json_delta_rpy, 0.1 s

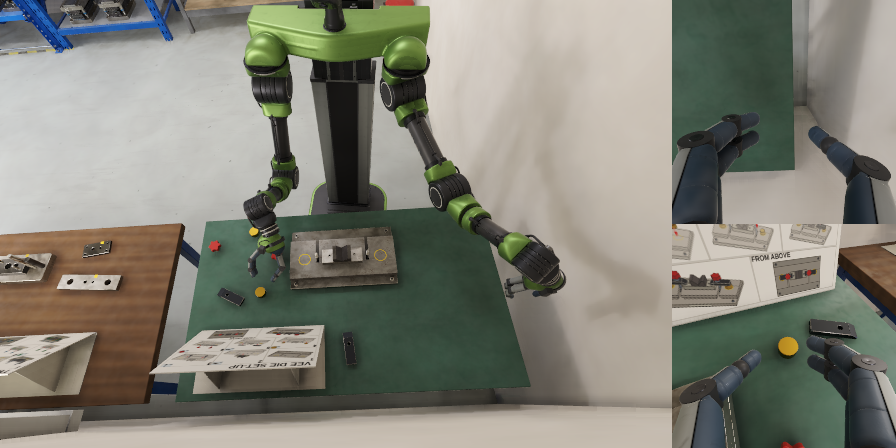R 666 -197 946, 74 -22 -63, -17 -98 14, 50, tips 0 -34 146, 12 33 147, -12 33 147. L 673 610 1032, 0 0 -100, -2 100 0, 53, tips 0 36 146, 12 -34 147, -12 -34 147. Base. Camera 1005 155 1997, -46 -11 -88, -12 99 -6

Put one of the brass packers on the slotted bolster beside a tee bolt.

{"right": {"position": {"x": 4.3, "y": -1.6, "z": -6.7}, "rotation": {"roll": -0.1, "pitch": 0.3, "yaw": -0.5}}, "left": {"position": {"x": 0.3, "y": 0.1, "z": -0.3}, "grip": 0.43}}
